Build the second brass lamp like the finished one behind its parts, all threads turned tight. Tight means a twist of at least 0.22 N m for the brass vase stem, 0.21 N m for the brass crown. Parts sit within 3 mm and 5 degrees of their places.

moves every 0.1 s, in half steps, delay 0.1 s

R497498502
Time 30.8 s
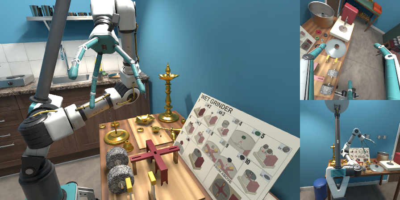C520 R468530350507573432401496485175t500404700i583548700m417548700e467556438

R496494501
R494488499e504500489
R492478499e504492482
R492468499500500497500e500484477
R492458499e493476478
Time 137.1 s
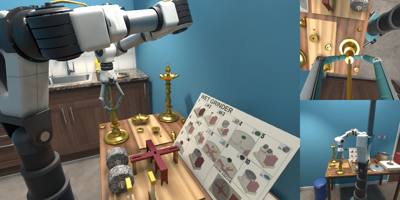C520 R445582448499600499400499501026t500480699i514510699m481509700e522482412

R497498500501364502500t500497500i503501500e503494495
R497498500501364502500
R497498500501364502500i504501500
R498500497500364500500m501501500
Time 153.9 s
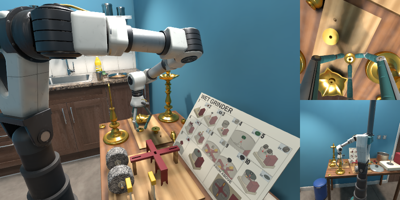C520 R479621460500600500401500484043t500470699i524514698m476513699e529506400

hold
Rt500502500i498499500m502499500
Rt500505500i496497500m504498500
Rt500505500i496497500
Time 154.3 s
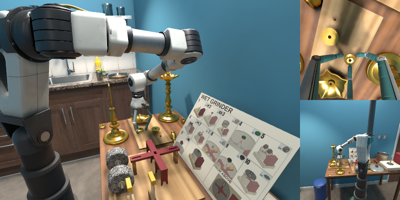C520 R479622460500600500401500484047t500470699i526515699m474515699e529507400

Rt500505500i496498500m504498500
Rt500505500i495498500m504498500
Rt500501500i499500500
Rt500503499i495497499m504498499
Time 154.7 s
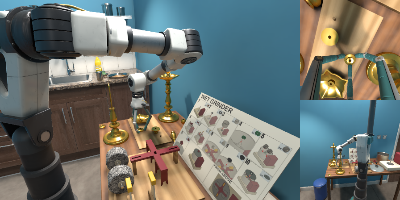C520 R479622460500600500401500484039t500475700i522513700m478513699e529507400

Rt500509497i487492496m512493496
Rt500516495i480488492m519489493
Rt500517495i479487492m521488493
hold
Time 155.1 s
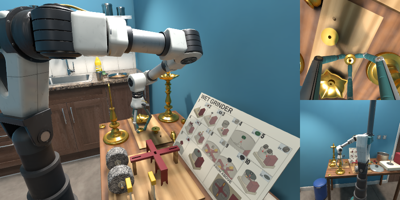C520 R479622460500600500401500484036t500477699i521513699m479512699e529507400

Rm520489493
hold
Ri480486492
hold
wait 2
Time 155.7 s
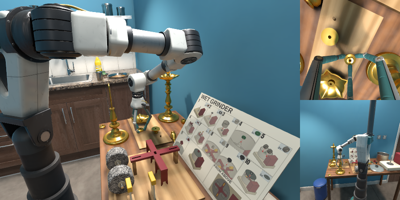C520 R479622460500600500401500484035t500477699i521513699m480512699e529507400

hold
R497496500
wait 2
R497494500
R497490500
R497482500
R497472500
R495450497
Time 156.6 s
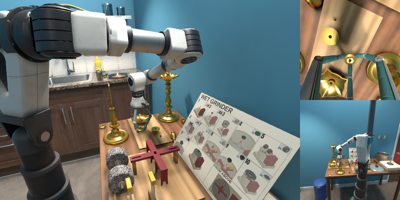C520 R479621460500600500401500484035t500477699i521513699m480512699e529507400

R489426496
R482398494e510450487
R477376493
R473362491
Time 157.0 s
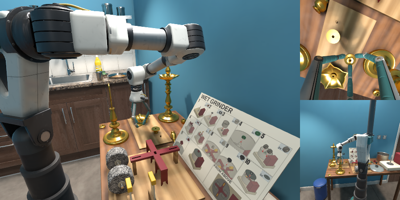C520 R477611460500600500401500484035t500477699i521513699m480512699e530502398

R469358489
R467356488
R469356489
R469356489e501442489
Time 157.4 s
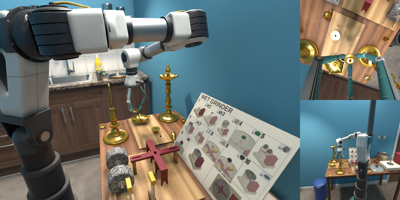C520 R473588458500600501401500484035t500477699i521513699m480512699e532492396

R469356489e498438491
R466356489e493440498
R465358487e490442500
R452364484e486444508
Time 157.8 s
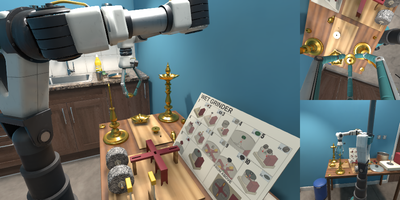C520 R468564457500600501401500484035t500477699i521513699m480512699e531482395

R437376478e480440516
R410408469
R392444463
R402484465
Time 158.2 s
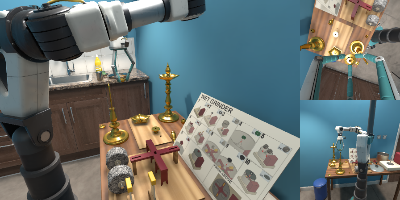C520 R459543453500600501401500484035t500477699i521513699m480512699e528471398

R427506476
R459514487
hold
hold
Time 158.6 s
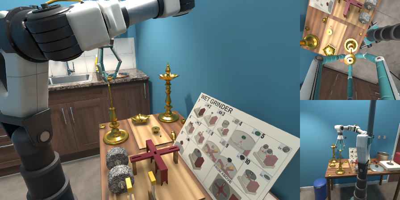C520 R445542449501600500401501484035t500477699i521513699m480512699e522468406

hold
Rt500515496i480485492m519488493
hold
hold
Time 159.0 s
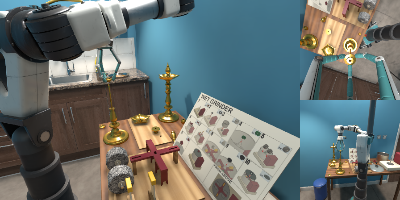C520 R445543449500600500401500484035t500476699i522512699m480512699e522469406

R496504495
R498510494
R498516494
R499516496
hold
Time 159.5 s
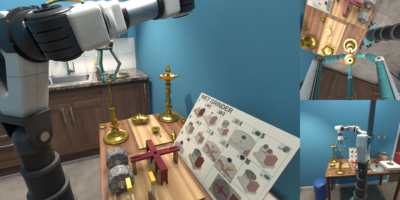C520 R445545448500600500401500484035t500476699i522512699m480512699e523469406

R496504498
hold
hold
hold
R498522497
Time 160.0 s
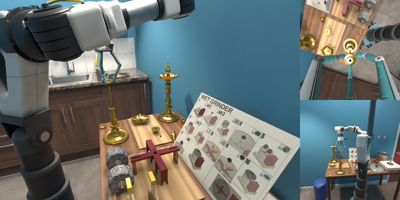C520 R445546448500600500401500484035t500476699i522512699m480512699e523470406

R498548497
R499578498
R499592498e506544508
R498602497e501544512
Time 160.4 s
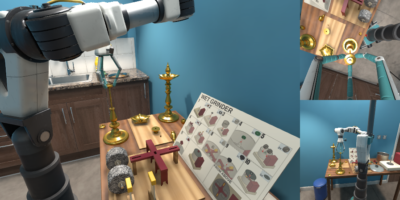C520 R445552448500600500401500484035t500476699i522512699m480512699e523473407

R498604497
R498596497
R499582496
R499560496
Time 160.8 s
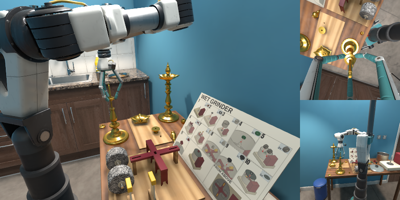C520 R445569448500600500401500484035t500476699i522512699m480512699e523481410

R500540497t500512497i485489495m514491496
R499522498t500504499i495496499m505497499
Rt500499500i501500500m500501500
Rt500498500i501500500m500501500
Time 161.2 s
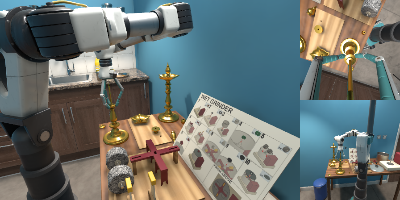C520 R445578448500600500401500484036t500476699i522513699m479512699e523485411

Rt500498500i502500500m499501500
Rt500498500i502501500
Rt500495500i505503499m496502499
Rt500495501i504503500m495502500
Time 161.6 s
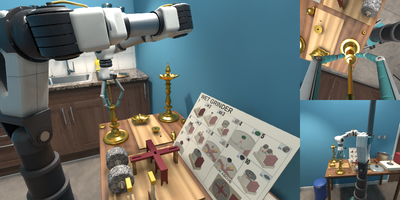C520 R445578448500600500401500484042t500473699i524513700m477514699e523486411

Rt500496500
Rt500498500
Rm499501500
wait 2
R496470498
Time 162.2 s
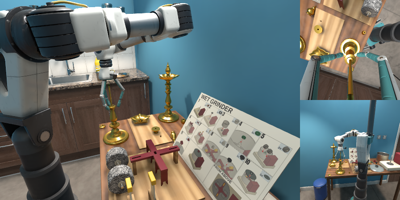C520 R445578448500600500401500484052t500468699i528516700m472516699e523486411

R496436498
R497396500
R499374498e505436473
R499360498
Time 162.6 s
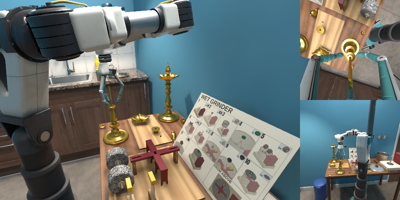C520 R445570448500600500401500484052t500468699i528516700m472517699e523482410

R507364502499498498500i499499500
R539412510502494496500t500504499i494496498m506497499
R576472522502488493500t500501500i499500500m501499500
R603530528505484491500
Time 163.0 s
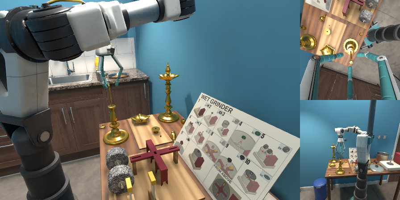C520 R447549449501600501401501483049t500469699i526515699m473516699e524471406

R612560532505482491500
R613572533507482489500
R612576532507482489500e531538440
R613576533509484488500
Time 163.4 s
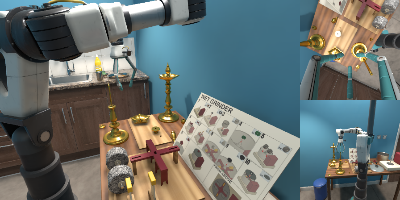C520 R465556454505600504404506474050t500469699i527516700m473515699e530477396

R613576531509482488500
R613574533509482488500
R613576533507482489500
R613576533507484489500
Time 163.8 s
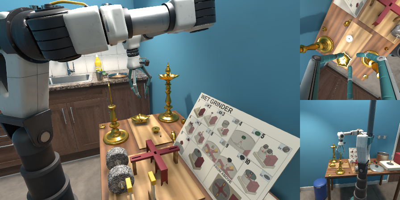C520 R485569460510599509407513464050t500469699i527516700m473515699e534483387

R613576531507484489500e513532465
R613574531509482488500e510526467
R613574531509482488500
R613576531509482488500
